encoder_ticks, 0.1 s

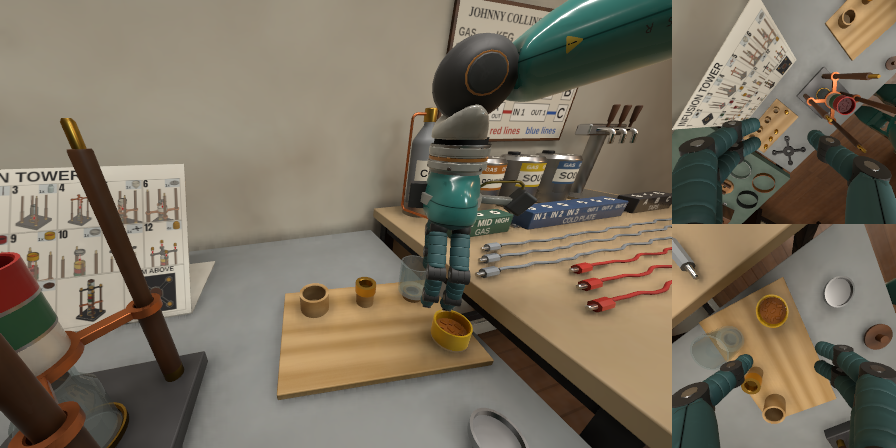R joints 85 68 -86 114 -93 73 94, 412 -224 881, 0 -1 -100, -87 49 -1, 68, tips 0 -43 145, 12 42 147, -12 42 147. L joints 117 59 -83 57 -72 108 -119, 549 296 1201, 0 1 -100, -81 -59 -1, 51, tips 0 35 146, 12 -34 147, -12 -33 147. Torso joints 481. Base. Head -15 23. Camera 198 -24 1072, 89 -24 -39, -26 -96 0
3012,2821,1074,3343,986,2876,3114,68,0,-43,145,12,42,147,-12,42,147,3379,2723,1099,2697,1226,3273,690,51,0,35,146,12,-34,147,-12,-33,147,481,0,0,2048,1875,2309

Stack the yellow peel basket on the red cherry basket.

2955,2850,1054,3323,945,2831,3077,68,0,-43,145,12,42,147,-12,43,147,3379,2723,1099,2696,1226,3273,689,52,0,35,146,12,-33,147,-12,-34,147,481,0,0,2048,1875,2309
